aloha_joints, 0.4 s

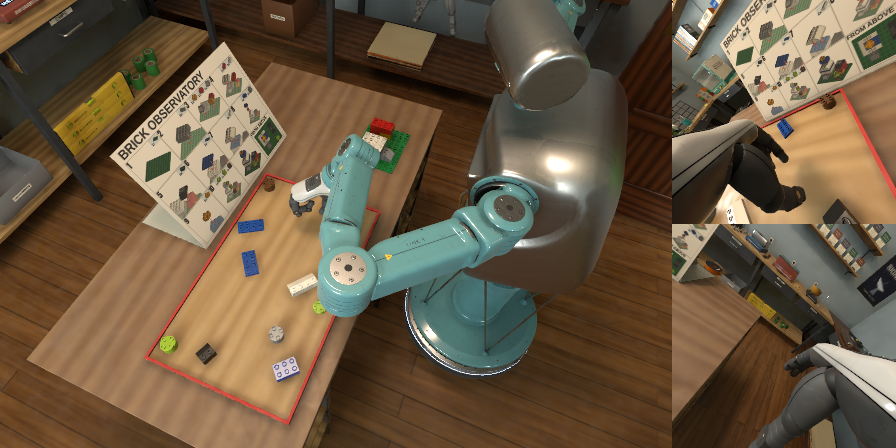R joints 128 98 -76 131 -95 91 -138, 419 -420 205, 0 0 -100, 98 -20 0, 96, tips 15 -12 123, 21 106 124, 4 106 125. L joints 112 53 -94 131 58 -99 106, 508 237 71, -1 0 -100, -86 -51 1, 25, tips 15 -19 124, 16 -74 126, 6 -44 74. Torso joints 145. Base. Camera 229 743 888, 21 -51 -83, -92 -40 1
[1.953, 0.927, -1.643, 2.290, 1.004, -1.730, 1.851, 0.26, 0.015, -0.019, 0.124, 0.016, -0.074, 0.126, 0.006, -0.044, 0.074, 2.233, 1.714, -1.330, 2.287, -1.657, 1.591, -2.400, 1.00, 0.015, -0.012, 0.123, 0.021, 0.106, 0.124, 0.004, 0.106, 0.125, 0.145, 0.000, 0.000, 0.000]

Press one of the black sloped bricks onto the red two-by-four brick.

[1.974, 1.153, -1.665, 2.191, 0.979, -1.666, 1.733, 0.26, 0.015, -0.019, 0.125, 0.016, -0.074, 0.126, 0.006, -0.044, 0.074, 2.236, 1.711, -1.325, 2.286, -1.653, 1.597, -2.400, 1.00, 0.015, -0.012, 0.123, 0.021, 0.106, 0.124, 0.004, 0.106, 0.125, 0.143, 0.000, 0.000, 0.000]
